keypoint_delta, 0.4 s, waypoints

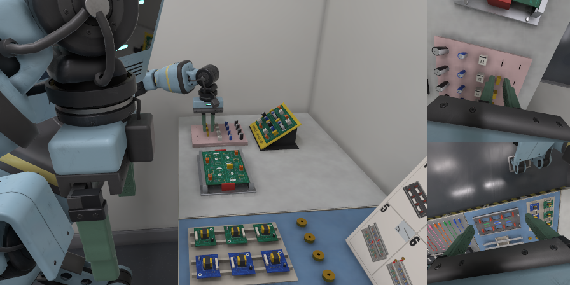R -99 223 250, 0 100 0, -10 0 100, 110. L -18 518 1104, 1 100 -1, -100 1 -10, 19. Base. Camera 570, 0 47 88, 100 -1 0

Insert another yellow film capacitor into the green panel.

R500500500 L498503509500500500500500500 B500500500
